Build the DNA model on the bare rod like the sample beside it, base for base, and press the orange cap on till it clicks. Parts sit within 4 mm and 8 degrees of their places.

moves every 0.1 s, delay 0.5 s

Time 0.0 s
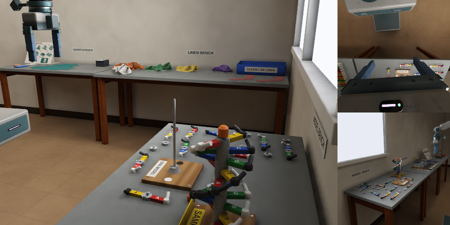C516 R406522482500600500524500597110e322436476

hold
B500500503
B501500509
B502500519
B504500530
B505500540
R500500501 B505500548
B506500555
B507500561
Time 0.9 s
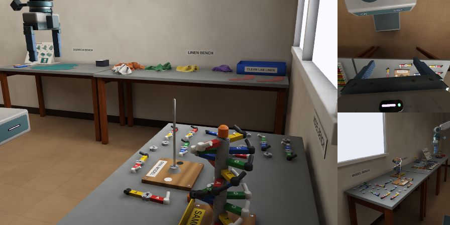C516 R406522484500600500521500598110e322436476

B508501568
B508501573
B509501578
B509501580
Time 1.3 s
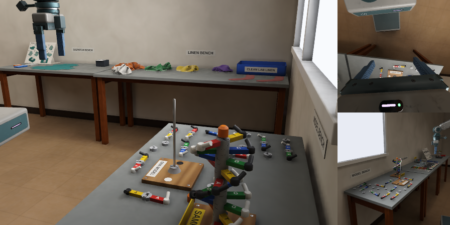C516 R407522496500600500508500600110e325436477

B509501583
B509501584
B510501584
B510501582
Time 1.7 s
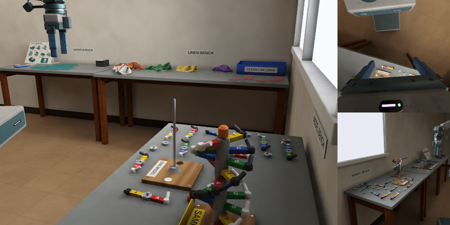C516 R405522515499600500487500599110e329436479

B509501579
B508501575
B508501570
B508501564
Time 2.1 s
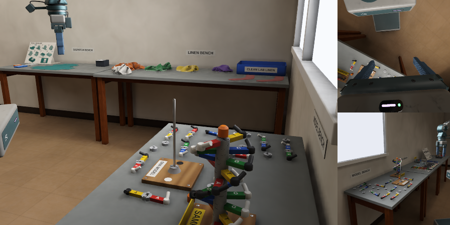C516 R398522536499600500463500593110e333436483

B507501558
B505501550
B504501542
B504500533
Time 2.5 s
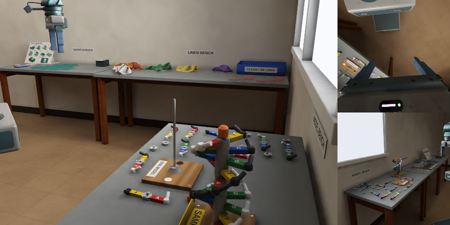C516 R387522554499600500443500582110e336436487

B503500524
R501500500 B502500515
B501500505
B504500495
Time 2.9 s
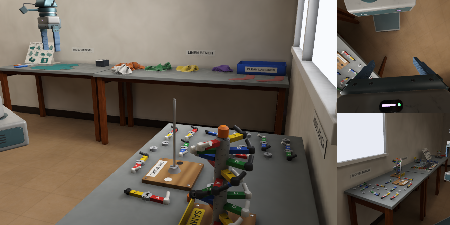C516 R377522564500600500431500573110e337436490

B509500484
B517500472
R502500500 B524499460
B530499450
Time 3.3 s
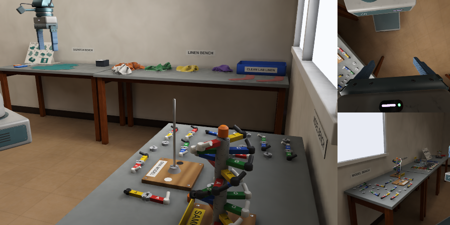C516 R374522567500600500428500569110e337436491

B535498442
B540498435
B544497428
B547496423
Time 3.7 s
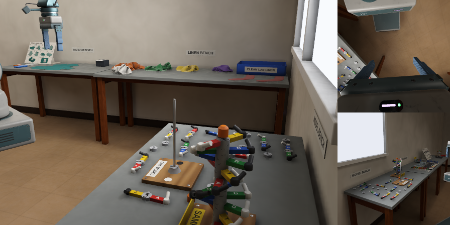C516 R384521568500600500432500574110e342436495

R501500499 B550496419
B552496418
B553496418
B553495417
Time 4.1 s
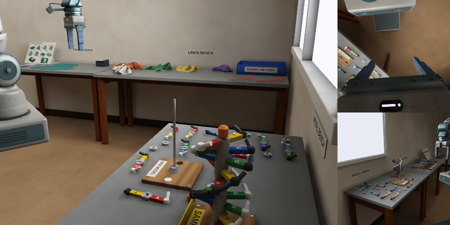C516 R410521567500600500447500585110e356436503

B551495419
B549496423
B547496429
B543496435
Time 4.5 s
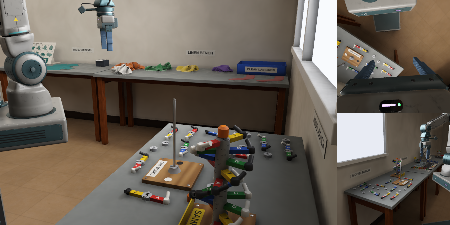C516 R445522559499600500468500595110e377436510

B539497441
R499500500 B533497451
B528498459
B522498468
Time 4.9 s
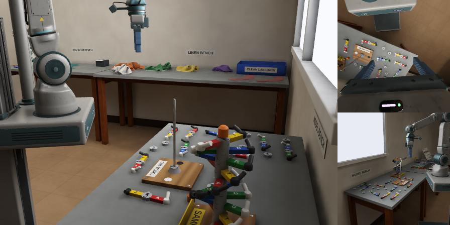C516 R475521544499600500491500600110e397436512

B515499479
B508499488
R498499501
hold
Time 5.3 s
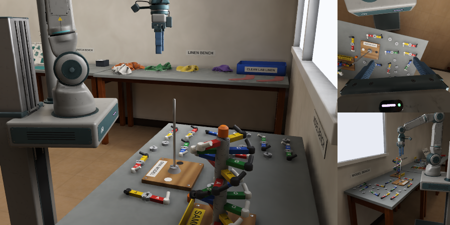C516 R494522529499600500508500600110e412436510

hold
hold
hold
R506508498500501502460 B500500500
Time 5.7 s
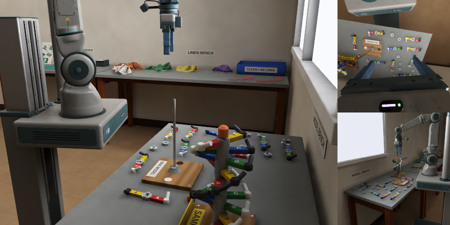C516 R499522525499600500511500599110e416436509

R514518496500503505460
R524530494501505509460
R530537493502506511473
R534542491502507512500
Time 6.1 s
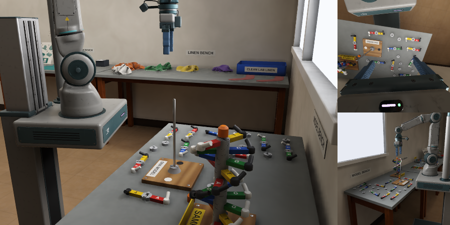C516 R498522525500600500511500599110e416436509

R536545491503508512500
R537547490503508512500
R537547490503508512500
R537546491504508512500
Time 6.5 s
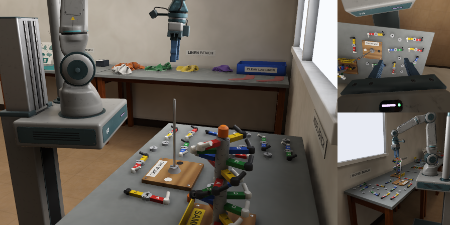C516 R507533523488599502518500598043e434437513

R537545491504508512500
R536546491505507511500
R536547491505507511500
R535547491505508511500
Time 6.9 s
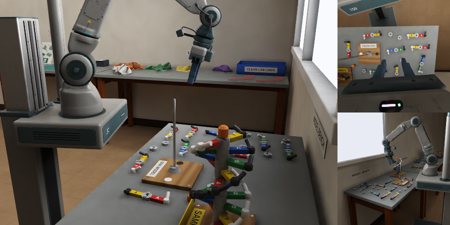C516 R523552519470595508529501596043e466448516

R533548492505507510500
R529547493504506508500
R525543494504505507500
R519536496503504505500
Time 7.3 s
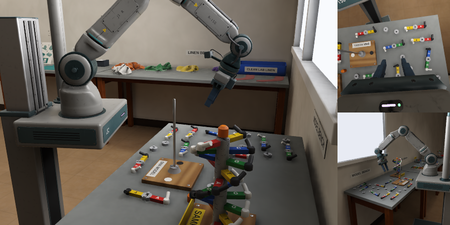C516 R538572515455587519539500592043e493470512

R513530497502503503500
R507520499501502501500
R504513499501501501500
R502506499
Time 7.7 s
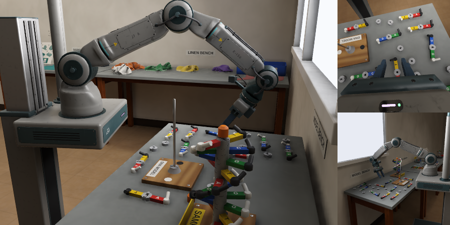C516 R551592512446579529547501588043e510497505

hold
hold
hold
hold
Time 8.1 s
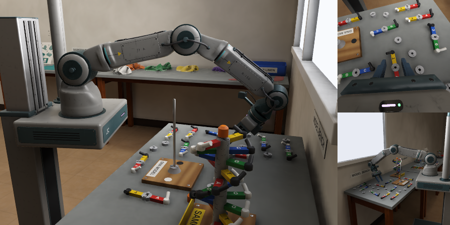C516 R555602511444576532550500587043e513511503

R501513500
R502525500
R502529500
R501522500499500499500
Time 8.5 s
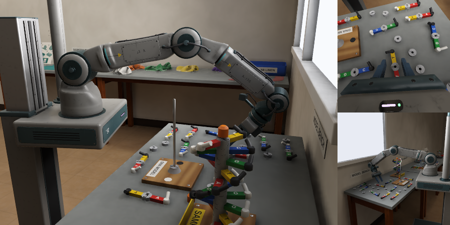C516 R555602511444576533550500586043e514511503

R499512500
hold
R500500500
R501500500500500500460
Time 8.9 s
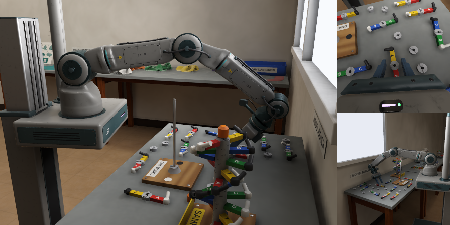C516 R556610511444576533550500587043e515519502

R500500500500500500460
R500500500500500500471
hold
hold
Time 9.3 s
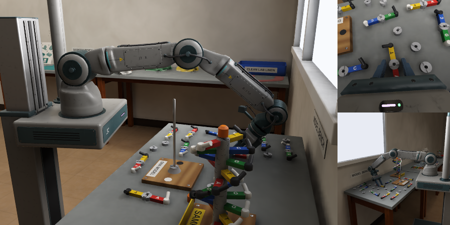C516 R555613511444577532550500587043e515520502

hold
hold
hold
R499488499
R497474498501502500500
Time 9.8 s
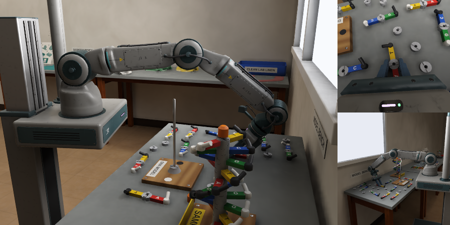C516 R556614511444577532550501587028e515520502

R490460494501508500500
R482454489500515500500
R476450484500520500500
R472449481500524500500
R469451479500526500500e465438487
R468453479500526500500
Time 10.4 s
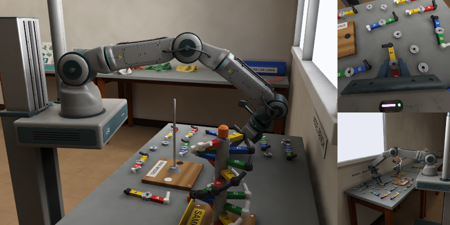C516 R554604510446576535554500584028e513510501

R468454479501526500500
R468455478501527501500
R468456477500527501500
R468456478500527500500
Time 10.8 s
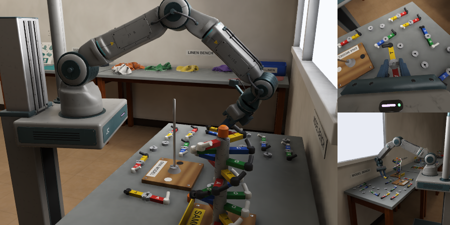C516 R543583502461577551579500561028e500482495

R467458478500528500500
R466461476500528500500
R466469475501527500500
R467478476501526500500
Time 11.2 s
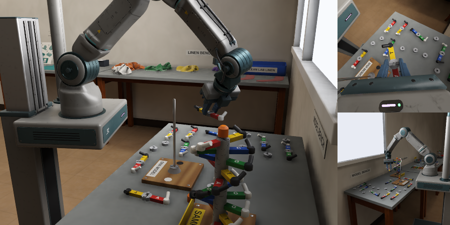C516 R529564493484577562597500525028e481461491

R471491479500522501500
R476501484500518501500
R484506490500512501500
R490505494500507500500
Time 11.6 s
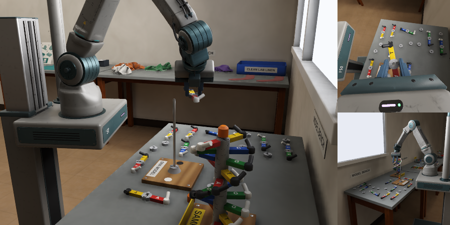C516 R515547483511577563599499484028e459446493

R495503497500503500500
hold
hold
hold
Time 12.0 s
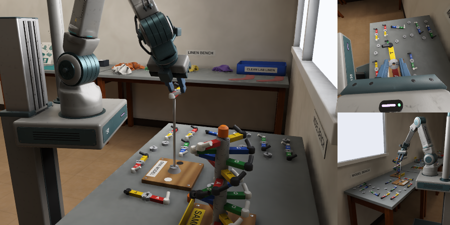C516 R504546476527576558591500458028e448442494

hold
hold
hold
R501501500
R502502501
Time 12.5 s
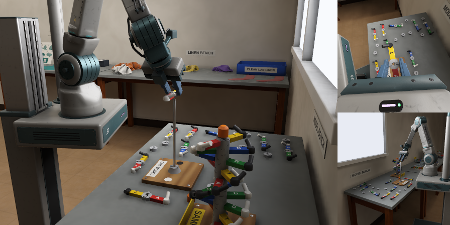C516 R503547475529576558590500455028e448442494

R502504501
R501505501
R500505500
R500506500
R500506500
R500505500
R500503500
